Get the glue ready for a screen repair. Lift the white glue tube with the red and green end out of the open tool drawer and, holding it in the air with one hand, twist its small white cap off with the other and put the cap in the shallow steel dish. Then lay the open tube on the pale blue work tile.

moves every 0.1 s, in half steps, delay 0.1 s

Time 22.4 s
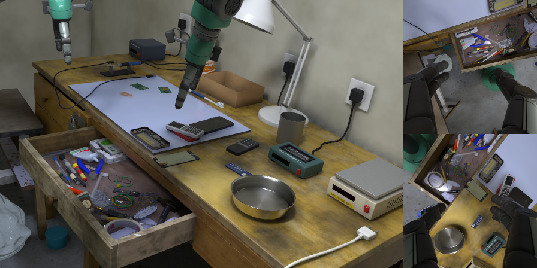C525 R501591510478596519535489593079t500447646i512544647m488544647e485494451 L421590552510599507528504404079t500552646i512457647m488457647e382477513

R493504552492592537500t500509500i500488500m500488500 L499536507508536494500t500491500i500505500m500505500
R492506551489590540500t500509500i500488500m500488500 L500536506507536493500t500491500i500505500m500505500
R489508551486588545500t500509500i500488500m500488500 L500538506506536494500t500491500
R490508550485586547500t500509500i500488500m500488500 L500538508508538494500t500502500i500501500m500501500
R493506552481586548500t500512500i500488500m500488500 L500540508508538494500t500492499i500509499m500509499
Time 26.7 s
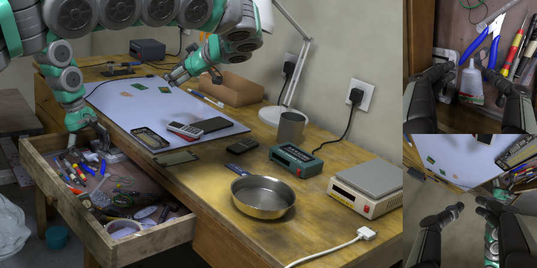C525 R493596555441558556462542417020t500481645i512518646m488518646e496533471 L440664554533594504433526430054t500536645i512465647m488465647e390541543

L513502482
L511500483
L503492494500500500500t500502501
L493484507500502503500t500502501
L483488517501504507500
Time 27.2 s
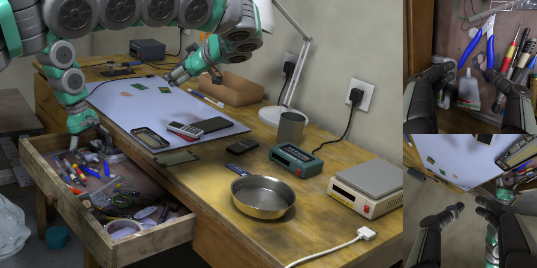C525 R493596555441558556462542417020t500481645i512518646m488518646e496533471 L441662552532595503433525430056t500538646i512465647m488465647e393539541

L477498520501506513500t500499500
L475504520500506514500
L477506520499508516500
L483516517494508523500
L487522510489506528500
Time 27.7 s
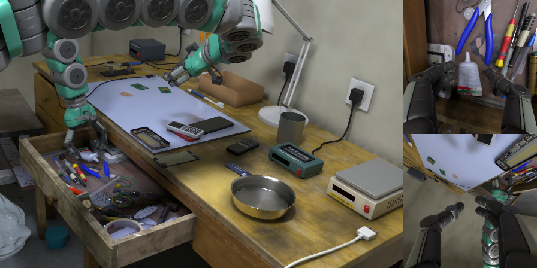C525 R493596555441558556462542417020t500481645i512518646m488518646e496533471 L435664557519598500426515435055t500537646i512465647m488465647e396539542

L490514499486502526500
L487504487487500518500
L489500486492500511500e508506491
hold
hold
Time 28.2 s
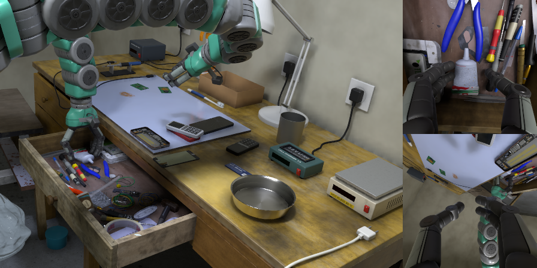C525 R493596555441558556462542417020t500481645i512518646m488518646e496533471 L432665555506599491424499435055t500537646i512465647m488464647e402542540

L500502500500500500500
hold
L500500500
hold
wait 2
L501506507494504492500
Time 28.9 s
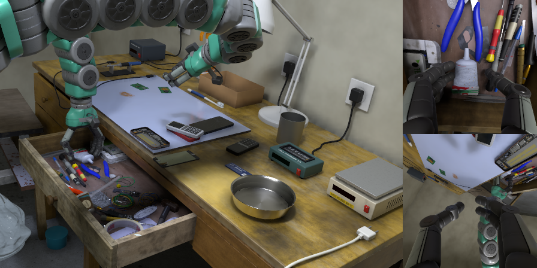C525 R493596555441558556462542417020t500481645i512518646m488518646e496533471 L432665555506599491424499435055t500537646i512465647m488464647e402542540

L500510514489506483500
L499514513490504485500
L501512507497502492500
hold
L501502501
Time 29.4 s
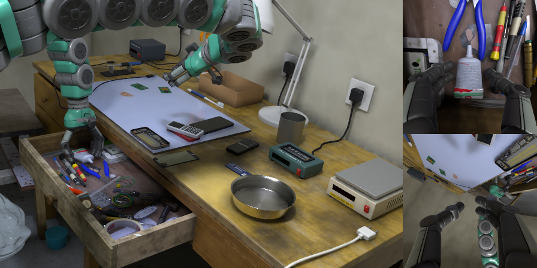C525 R493596555441558556462542417020t500481645i512518646m488518646e496533471 L433668557515598486422502437055t500537646i512465647m488465646e398547543

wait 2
Lt500497500i500503500m500502501
Lt500495500i500505500m500505501
L500502500t500495500i500505500m500505500
Lt500494500i500505500m500505500
Lt500494500i500505500m500506500
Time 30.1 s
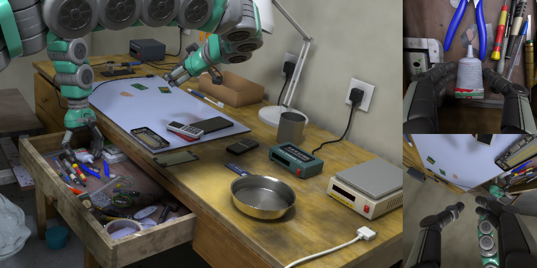C525 R493596555441558556462542417020t500481645i512518646m488518646e496533471 L433668557515598486422503437046t500532646i512469647m488467647e398547543

Lt500494500i500506500m500505500
Lt500499500i500501500m500505500
Lt500494498i500504499m500504499
Lt500484495i500512497m500512498
Lt500475491i500519494m500519495
Lt500474490i500522493m500522494
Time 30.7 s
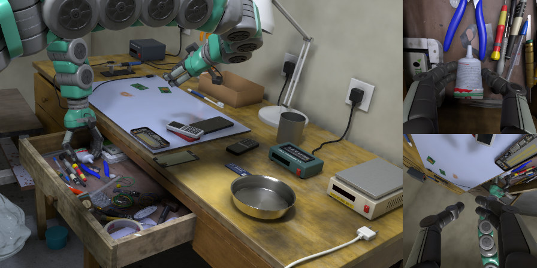C525 R493596555441558556462542417020t500481645i512518646m488518646e496533471 L433668557515598486422503437041t500527645i512471647m488468647e398547543

Li500523493
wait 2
L500488497497500500500t500474489i500524492m500523494
L499472496496500499500
L497454494496498496500
L497440492493498493500
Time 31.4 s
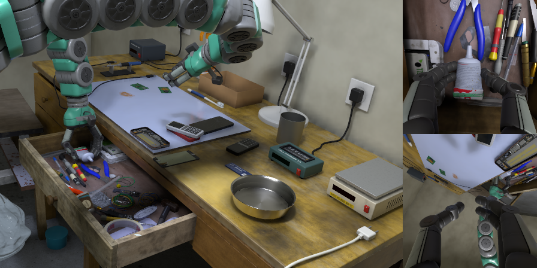C525 R493596555441558556462542417020t500481645i512518646m488518646e496533471 L433664557516597484422503437039t500526645i512471647m488468646e394542544

L496424487490498493500
L496408484489498492500
L497396483487498487500
R497502503 L503392491486496486500
R487514513 L520398508482496485500
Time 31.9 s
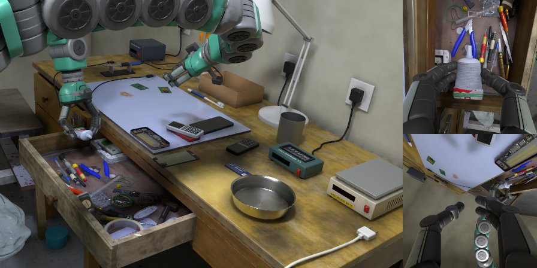C525 R493596555441558556462542417020t500481645i512518646m488518646e496533471 L432641553525594477424505435039t500526645i512471647m488468646e380526545

R475528523 L541410524479496482500e497478509
R470534527 L563436545477494480500e533504521
R473530527 L575460558477494478500e558528532
R476526524 L582478562479494479500e564548541
R477522520 L582484562481496479500e558558546
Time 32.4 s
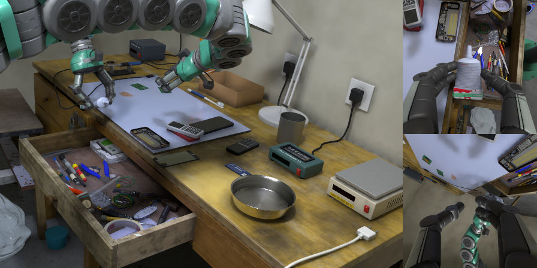C525 R487603561441558556462542417020t500481645i512518646m488518646e492538477 L446623562541583462428504431039t500526645i512471647m488468646e388527551

R480520517 L577490556483496480500e548568542
R482518519 L570492552484496482500e534572542
R483516517 L557494545487496485500e524568538
R485516516 L545496536490496487500e514562528
R490512510 L530496521493496493500
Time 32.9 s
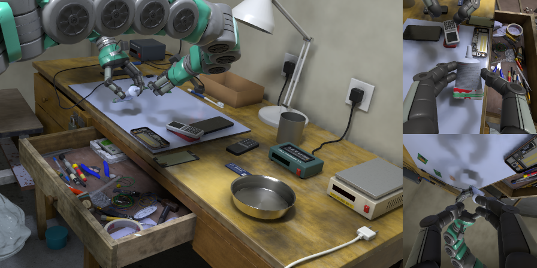C525 R482608566441558556462542417020t500481645i512518646m488518646e489541480 L464620576553570453431504428039t500526645i512471647m488468646e397544561

L513502507496498496500
hold
hold
hold
R490510507501502501500
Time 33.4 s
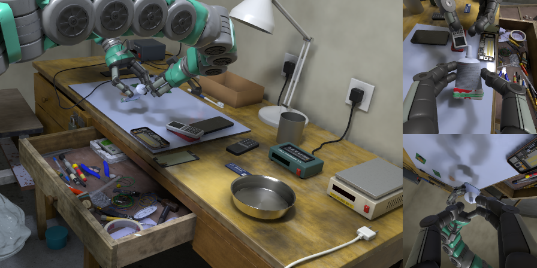C525 R481609567441558556462542417020t500481645i512518646m488518646e489542481 L467620577556567452432504427039t500526645i512471647m488468646e398547562

R483518514
R480520517
R483516514501500499500
R485514513
R487512510
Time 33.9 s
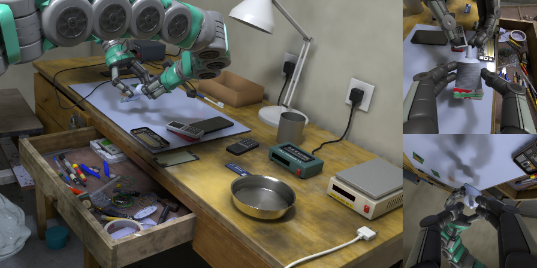C525 R477613570441557558462543418020t500481645i512518646m488518646e486545484 L467620577556567452432504427039t500526645i512471647m488468646e398547562

R493508507
hold
hold
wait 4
R499500501t500505500i500495500m500495500
R496502501
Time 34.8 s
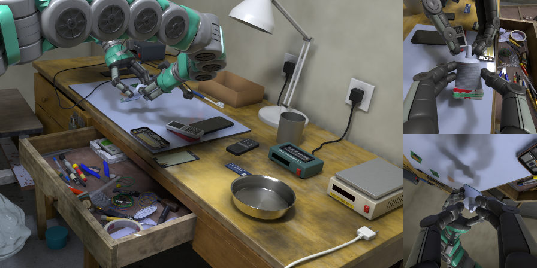C525 R476614572441557558462543418019t500481645i512518646m488518646e486545484 L467620577556567452432504427039t500526645i512471647m488468646e398547562

Rt500505500
Rt500505500i500495500m500495500
Rt500505500i500495500m500495500
Rt500505500i500495500m500495500
Rt500505500i500495500m500501500
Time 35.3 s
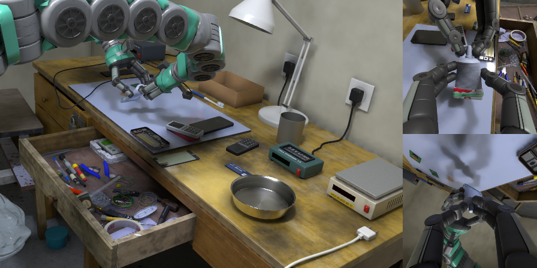C525 R475614572441557558462543418004t500490646i512510647m488511647e485545485 L467620577556567452432504427039t500526645i512471647m488468646e398547562

Rt500501500i500495500
Rt500505498i500497499m500494498
Rt500515492i500490495m500484494
Rt500517491i500489494m500482493
Rt500512494i500494497m500486495
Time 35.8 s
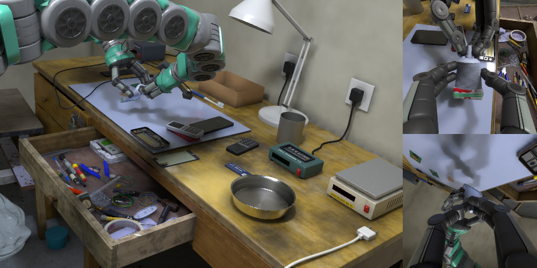C525 R475614572441557558462543418000t500494645i512503645m488511647e485545485 L467620577556567452432504427039t500526645i512471647m488468646e398547562

Rm500486494
Ri500496498
Rt500512494
hold
R500500500501500499500
R501500501508492491500
R500498503517482483500e492508503
R500498503525474474500e489510503 Lt500474491i500525492
R497496503534470469500
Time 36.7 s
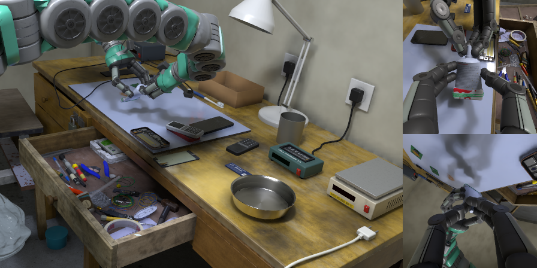C525 R475614572441557557473553419000t500494645i512501644m488511647e484547485 L467620577556567452432504427039t500526645i512471647m488468646e398547562

R500496503539464463500
R500494503541462462500
R499496501527474473500
hold
hold
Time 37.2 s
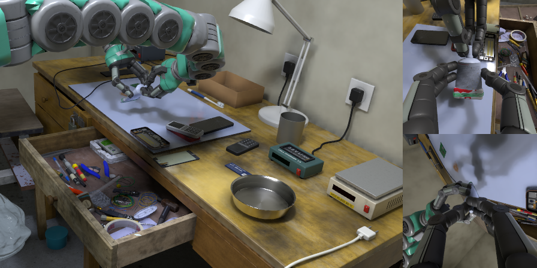C525 R475613572441557557511576436000t500494645i512501644m488511647e483548485 L467620577556567452432504427039t500527645i512472647m488469646e398547562

hold
R499498501514488489500
R499498501528474474500
R499496501539462463500e483518503
R497496500546454453500e477524503 L500500500
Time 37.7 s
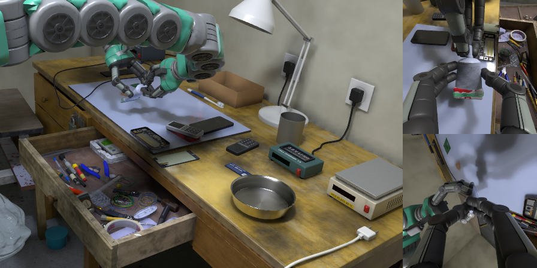C525 R475613572441557558528581448000t500494645i512501644m488511647e481549485 L467620577556567452432504427039t500527645i512472647m488469646e398547562

R496498499556446446500e473532502
R496498499562442440500t500514493i500493497m500483493e473542499
R496498499565438437500t500517491i500491495m500480491e472552497
R494498497565438437500t500520489i500489494m500478490e479552496
R494498497563438439500t500522487i500488493m500476488e489530494
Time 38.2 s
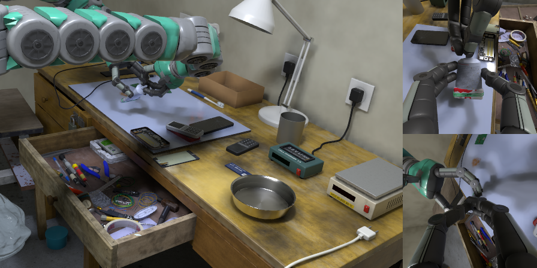C525 R474612572442557558577561518000t500494645i512500644m488510647e474560485 L467620577556567452432504427039t500527645i512472647m488469646e398547562

R493500496562438440500t500526483i500485491m500473485e494508497
R496498496563440442500e497496497
R497500494563440442500e497496497
R497502494562440440500t500525484m500472485e497496497
R499504496562440440500e499494499
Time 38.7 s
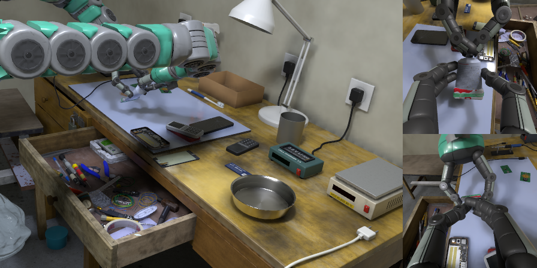C525 R473612571441557558565490576000t500495644i512499643m488511647e473561484 L467620577556567452432504427039t500527645i512472647m488469646e398547562

R499504496562440440500e501494499
R500504494562440440500e501496499
R501506496562440440500e501496499
R501506496562440440500e503496500
R503506497560440439500e503504500
